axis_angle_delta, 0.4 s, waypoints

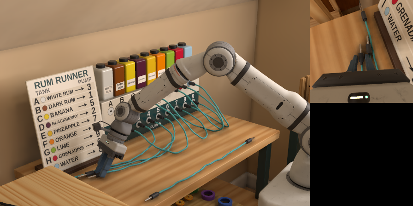R 669 371 17, 17 47 -87, 93 -36 -1, 23. Base. Camera -349 1429 799, 56 -76 -34, -80 -59 -1

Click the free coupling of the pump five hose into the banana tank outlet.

position: 0.0 0.0 0.1; gripper: 0.1
base: 0.0 0.0 0.0
